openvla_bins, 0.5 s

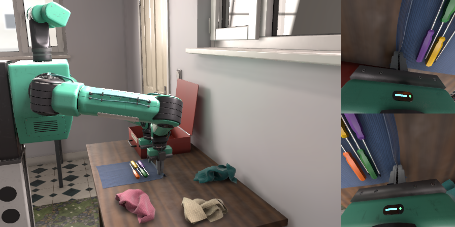R -49 278 1447, 2 97 23, 94 -9 32, 3. L -105 243 1597, 2 97 23, -94 9 -33, 3. Base. Camera 618, -2 -97 -23

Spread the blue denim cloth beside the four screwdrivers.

124 116 124 133 131 115 7 124 116 124 133 131 114 0 128 128 128
